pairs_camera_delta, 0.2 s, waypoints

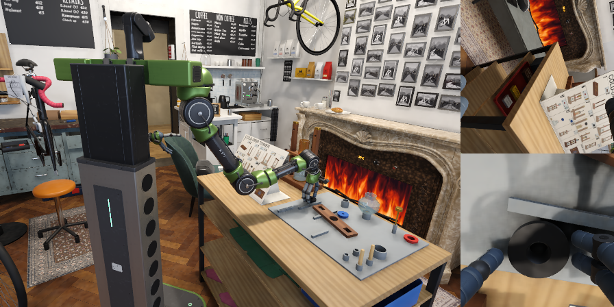R 419 226 1369, -3 95 30, -71 19 -67, 64, tips 0 -41 146, 12 40 147, -12 40 147. L -362 -63 1709, 86 31 42, 50 -70 -51, 126, tips 0 75 145, 12 -74 147, -12 -74 147. Base. Camera 657, 2 -95 -31

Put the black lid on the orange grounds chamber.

R: position x=+0 y=+4 z=+1 rotation rx=+0.0 ry=+0.0 rz=-0.1 grip=-9 thumb thumb_x=+0 thumb_y=+5 thumb_z=+0 index index_x=+0 index_y=-5 index_z=+0 middle middle_x=+0 middle_y=-5 middle_z=+0 | L: position x=+0 y=+0 z=+0 rotation rx=+0.1 ry=+0.0 rz=+0.0 | base forward=+0 left=+0 turn_left=+0.0
